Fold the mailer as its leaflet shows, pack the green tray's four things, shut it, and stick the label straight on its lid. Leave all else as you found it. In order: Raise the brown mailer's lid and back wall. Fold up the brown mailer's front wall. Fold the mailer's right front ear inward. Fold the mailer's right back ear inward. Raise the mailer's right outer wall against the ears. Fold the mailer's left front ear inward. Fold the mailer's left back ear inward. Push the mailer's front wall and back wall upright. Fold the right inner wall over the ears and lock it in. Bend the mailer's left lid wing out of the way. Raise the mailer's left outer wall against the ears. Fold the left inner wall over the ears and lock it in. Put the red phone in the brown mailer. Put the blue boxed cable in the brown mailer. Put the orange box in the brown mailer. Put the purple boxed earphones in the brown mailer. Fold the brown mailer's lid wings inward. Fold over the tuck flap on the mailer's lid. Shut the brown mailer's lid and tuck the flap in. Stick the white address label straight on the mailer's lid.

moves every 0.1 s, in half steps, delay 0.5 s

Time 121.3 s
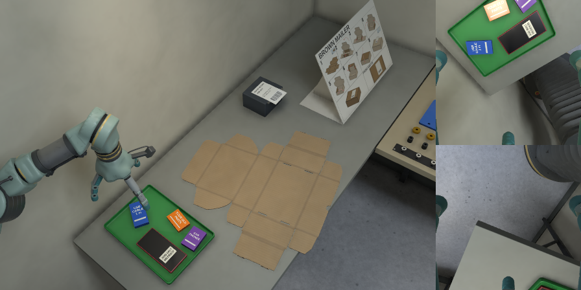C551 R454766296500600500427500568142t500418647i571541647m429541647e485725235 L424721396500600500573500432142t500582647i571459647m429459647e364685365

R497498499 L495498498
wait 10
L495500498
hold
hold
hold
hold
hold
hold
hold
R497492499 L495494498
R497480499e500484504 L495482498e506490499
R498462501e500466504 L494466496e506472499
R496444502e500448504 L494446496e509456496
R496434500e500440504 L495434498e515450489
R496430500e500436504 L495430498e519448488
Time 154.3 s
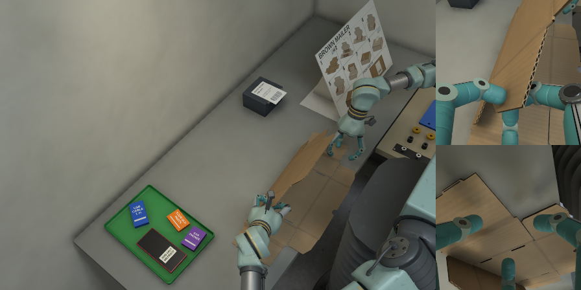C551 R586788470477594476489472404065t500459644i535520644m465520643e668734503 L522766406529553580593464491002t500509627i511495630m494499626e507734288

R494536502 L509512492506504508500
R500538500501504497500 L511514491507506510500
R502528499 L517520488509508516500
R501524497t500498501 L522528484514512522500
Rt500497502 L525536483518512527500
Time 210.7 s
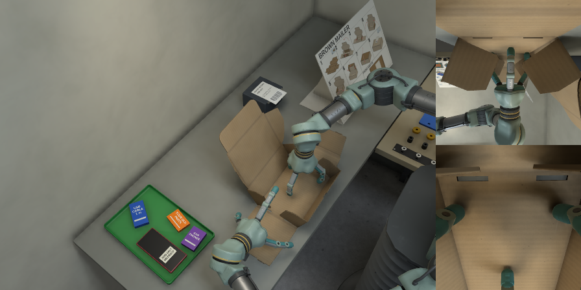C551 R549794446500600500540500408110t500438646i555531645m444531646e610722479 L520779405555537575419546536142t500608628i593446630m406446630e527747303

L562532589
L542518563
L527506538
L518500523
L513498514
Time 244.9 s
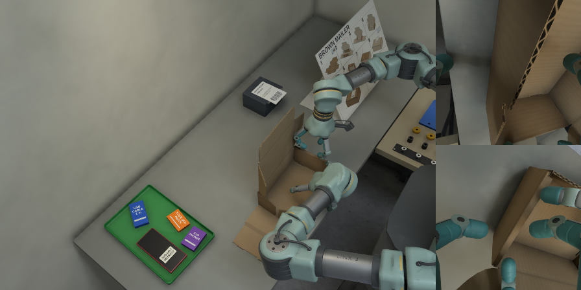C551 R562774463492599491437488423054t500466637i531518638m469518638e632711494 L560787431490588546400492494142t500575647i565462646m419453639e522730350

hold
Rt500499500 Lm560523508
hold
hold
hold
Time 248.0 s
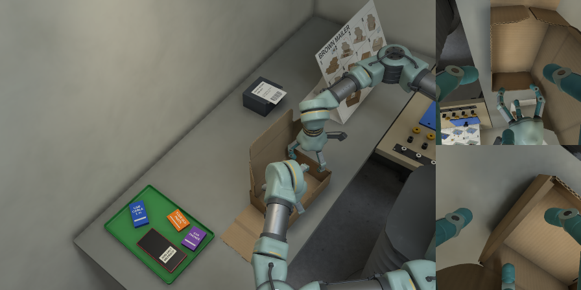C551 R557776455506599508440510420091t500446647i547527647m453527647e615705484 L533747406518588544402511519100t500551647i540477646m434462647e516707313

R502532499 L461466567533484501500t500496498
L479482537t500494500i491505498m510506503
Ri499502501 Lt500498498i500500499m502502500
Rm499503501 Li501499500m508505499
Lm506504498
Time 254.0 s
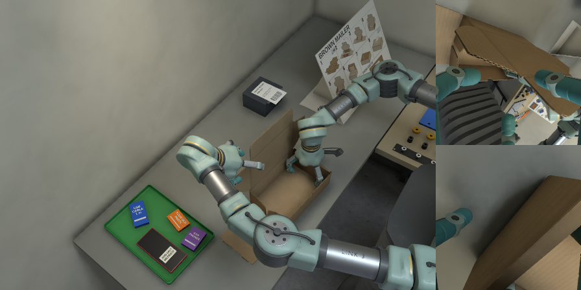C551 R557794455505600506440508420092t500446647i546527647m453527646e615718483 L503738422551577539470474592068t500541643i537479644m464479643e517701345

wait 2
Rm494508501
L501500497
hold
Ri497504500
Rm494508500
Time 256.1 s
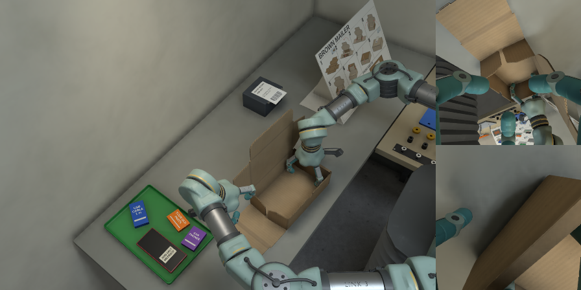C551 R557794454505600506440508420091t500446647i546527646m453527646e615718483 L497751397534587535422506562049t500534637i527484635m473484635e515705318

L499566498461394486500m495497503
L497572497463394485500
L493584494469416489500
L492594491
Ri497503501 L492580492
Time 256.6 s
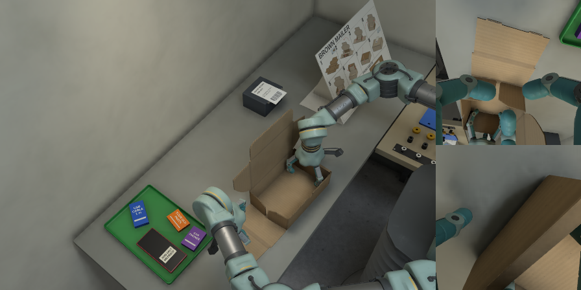C551 R557794455505600506440508420091t500446647i546527647m453527647e615718483 L496767389521594527403524492031t500525630i520489630m480489630e516710311

L495550493
L499520498500498500500
L500504500
Ri497504501
hold
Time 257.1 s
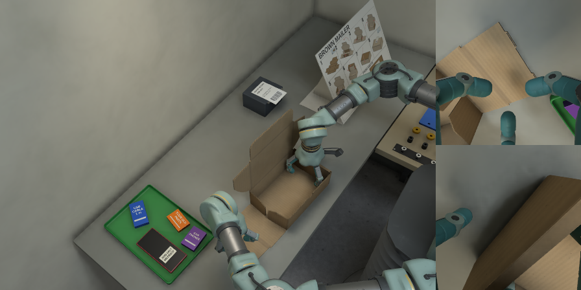C551 R557794455505600506440508420091t500446647i547527647m453527647e615718483 L494783388516597517430523432041t500529633i524486633m476486632e516717316

L500502500
L501514502
L501528502
L502538504
L502540504
L503538503
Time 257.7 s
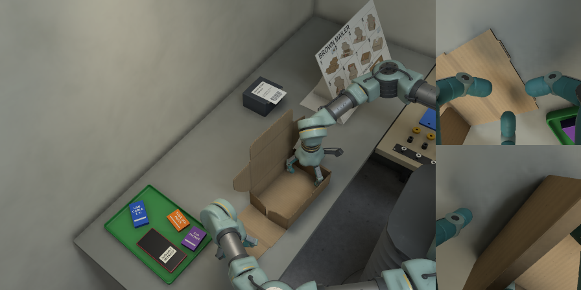C551 R557794455505600506440508420091t500446647i547527647m453527647e615718483 L494789387516597516433523430041t500529633i524486633m476486632e516720316

Rm493510500 L503532503
hold
L503510503
Ri498504501m495507500 L510510509
L514508513
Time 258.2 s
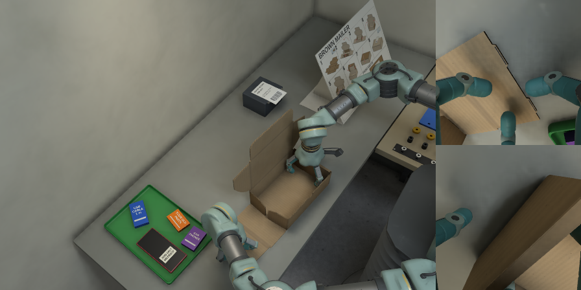C551 R557794455505600506440508420091t500446647i547527647m453527647e615718483 L494795388516597516433523430041t500529633i524486633m476486632e517723317

Rm498503500 L519508518t500501502
Rm499501501 L521508519
Rm500500501
Rm501499501 L515506509
Ri498505501m502498501 L509498505506500493500t500500503
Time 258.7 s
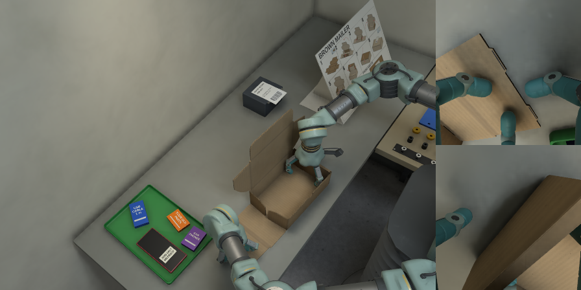C551 R557794454505600506440508420095t500446647i546527647m450532646e614719483 L494797388515598516433522429040t500529631i524486633m476486632e517725318

Rm503497501 L508490503509500490500
Ri498506501m504496501 L508482503512500486500
Ri497506501m504495501 L508476503513502486500t500498501
Ri497507501m505494501 L509468507514500487500
Rm505494501 L513460510512500488500t500496498
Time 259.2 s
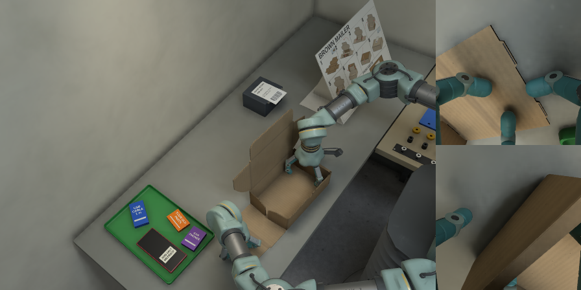C551 R557794454505600506441508420096t500446647i547526646m449533646e614719483 L496797390514598516433521429041t500529632i524486633m476486632e517725319

Ri496508501m506493501 L517456514512500488500t500495498
Rm507492501 L521456519512502486500t500493497
Ri496509501m508492501 L525458522512502486500t500491496
Rm509491501 L529460527512502486500
L530464529512500488500t500491496
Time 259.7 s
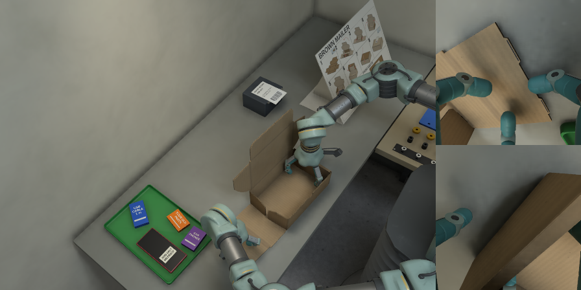C551 R556794454505600506441508420095t500446647i548525646m450531646e614718483 L496793391522595523435531431043t500533636i524486633m476486632e517725317

Rm505497501 L529472527512500488500t500492497
L515480515t500501500
Rm503499501 Lt500504501
Ri498502501
Rm502500501 Lt500503501
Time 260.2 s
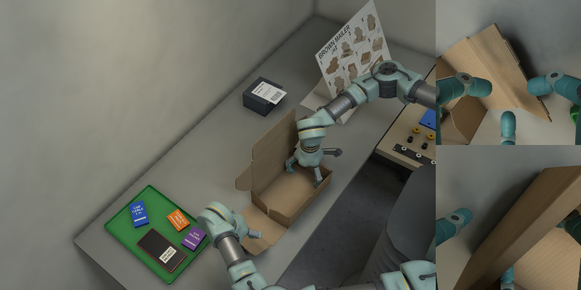C551 R556794454505600506441508420091t500446647i546529646m454525646e614718483 L500785394529591530437541434040t500528632i524486633m476486632e517723315

Ri499501501m501501501 Lt500501501
Ri499500501 L503498501
Rm501502502
Ri499499502m500502502 L503498501
Ri499498502m499503502 L503498503
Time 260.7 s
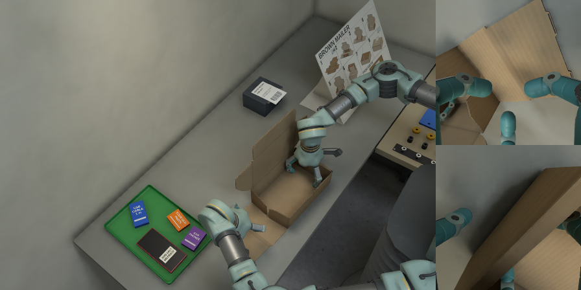C551 R556794454505600506441508420090t500446647i545531646m455524646e614718483 L502783397532588534439547436040t500528632i524486633m476486632e517724315

Ri499497502m499504501
Rm498504501
Ri500496501m498505500
Ri500495501m497506500
hold
Ri500494501m496507500
R511508500505510496500i501493501 L496498495497500503500
R512494497505522496500m495508501 L486502487491502508500
R497490484502526499500i501492501m495508501 L478504479486502513500
R480490467495518504500i501494501 L475508476483502516500
R470496461492508508500i500501500 L476510475482502519500
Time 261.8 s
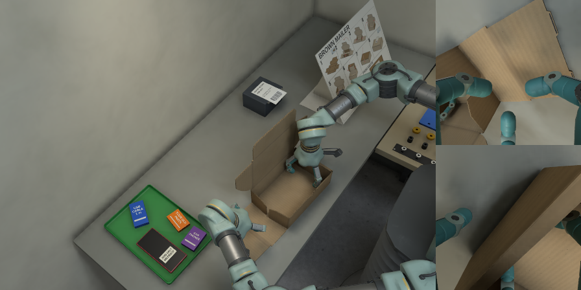C551 R556794454505600506440507421090t500446647i546530647m456524647e614719483 L502783397532588534439547436041t500529633i524486633m476486632e517724315

R476502469i500504499m501497499 L481516476482502519500
R488512483m502495499 L484520477484500518500
R498524494 L485524480485500515500
R502524499 L487520486488500512500
Rm501499500
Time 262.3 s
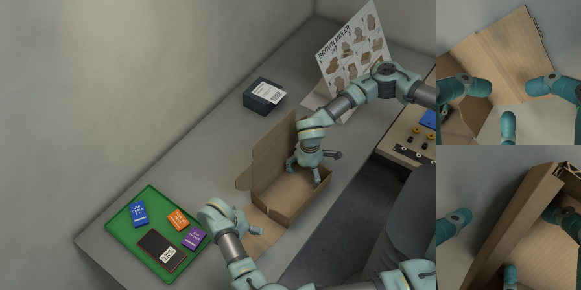C551 R556793452506600505431508428093t500446647i547523647m451532647e613719482 L499784394528592528436540434041t500529633i524486633m476486632e517722316

Ri500502501m501499501
Ri500503501
Rt500501500m502499502
Ri499504502
L503502501
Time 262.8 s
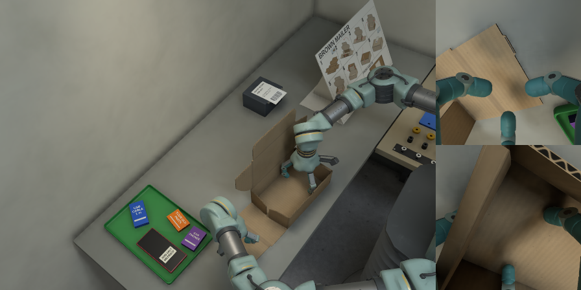C551 R552794448502600502430503428092t500446647i547525646m452527646e612721480 L495788390518597518432525431041t500529633i524486633m476486632e516720317

Ri499505502 L503514501
L503528501
Ri498505502 L503538501
Ri498506502 L503540501499498503500
L503538503
L505532502
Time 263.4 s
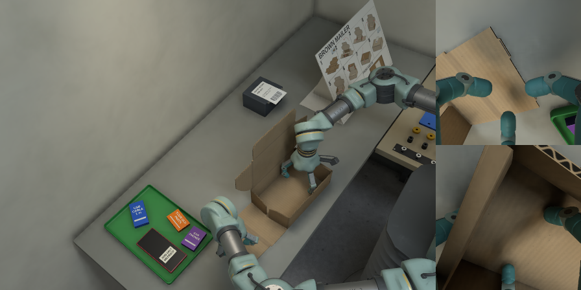C551 R552794448501600501431502428092t500446647i547525646m453527646e612722480 L494789389516597516432523431041t500529633i524486633m476486632e516721317

Rt500502500i498507501 L503520503500500500500
L506510504
Ri498507501m502499501 L510508509t500501501
Ri498507501 L517508514
Rt500501500 L522508521
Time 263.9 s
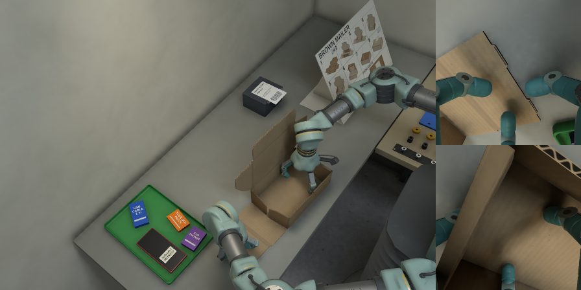C551 R552794448501600501431501428092t500446647i547525647m453527646e612722480 L495795389516597516432523430041t500529633i524486633m476486632e517724318

Ri498508501 L525508522
Rm503499501 Lt500500502
L512506508
L511498506506502493500
Ri498509500 L509490507509502490500t500498502
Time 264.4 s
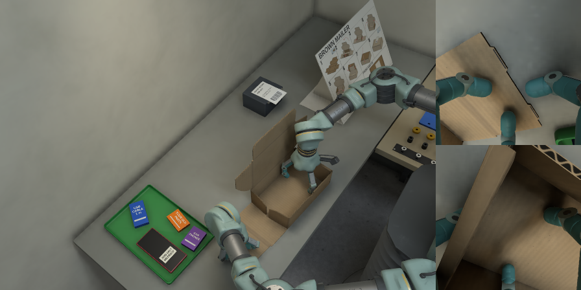C551 R552794448501600501431501428091t500447647i547526647m453527647e612722480 L495797390514598516432521430041t500529632i524486633m476486632e517725319

Rm503498501 L509482505512500486500t500497502
Rt500500499 L509476505513500486500t500496501
L511468506513500486500t500494499
Rt500501500 L513462510513500486500t500493498
Ri498503501 L517458514512502486500t500492497
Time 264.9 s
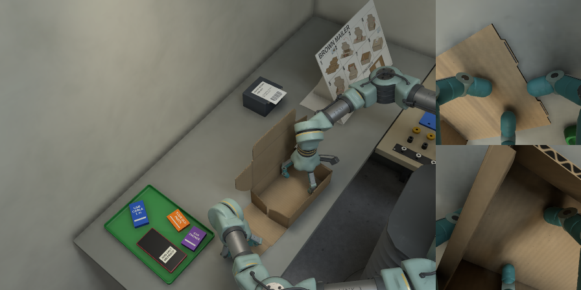C551 R552794448501600501431502428091t500446647i547526647m453527647e612722480 L497797392514598516432521430042t500531632i524486633m476486632e517725320

Ri498502501m502500501 L523456518512502488500t500490496
Ri498501501 L527458523512502488500t500489495
Rt500503500 L531460528513502486500t500488495
Ri498500501m502501501 L535466531513502486500t500488495
Ri499499501 L536474533512502486500t500489497
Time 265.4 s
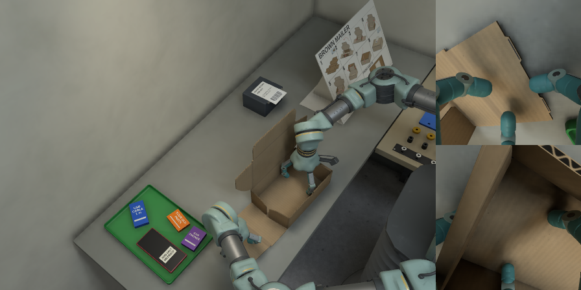C551 R551794448501600501431502428093t500445646i547531646m454526646e612722480 L497793392522595523434532432044t500534636i524486633m476486632e517725317

L529486527509502490500
Rt500503500i499498501m502501501
Rt500503500i498497502m501501501 Lt500502504
Ri498496502 Lt500505506
Rt500503500i498495502 Lt500508508
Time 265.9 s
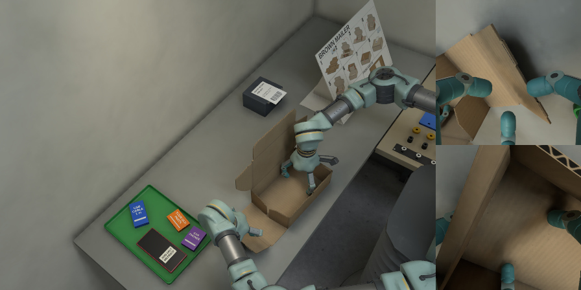C551 R551794448501600501430502428093t500445646i546531646m454526646e612722480 L499785394527592530436540434042t500530632i524486633m476486632e517723316

Ri498494502 Lt500510509
L500508496498500501500t500517511i506496503m494497504
Rt500504500i499493501m501502501 L482514477494500502500t500524515i509494508m490495508
Ri499492501 L473526468490500507500t500520512i505497503m495497503
L478540474489502509500t500520511i509495510m491495510
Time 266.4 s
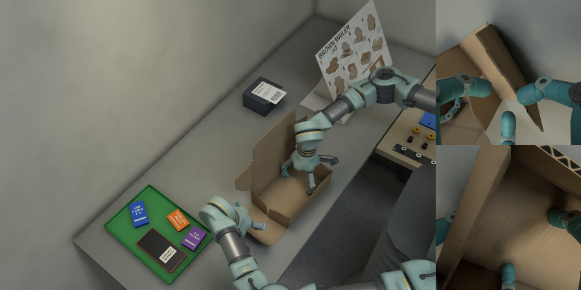C551 R552794448501600501430502428093t500446646i546531646m454527646e612722480 L503781398532589533438546436034t500519626i524486633m476486632e517723316

Ri499491501 L490540487491502508500t500515506i510494508m490494508
L503534501497500503500t500506505
Rt500505501i498490501m500502502 L517526514507500495500t500494501i501500502m499500502
Ri498489501 L530512531515500485500t500492500i500500501m500500501
L539500540522500480500t500496500
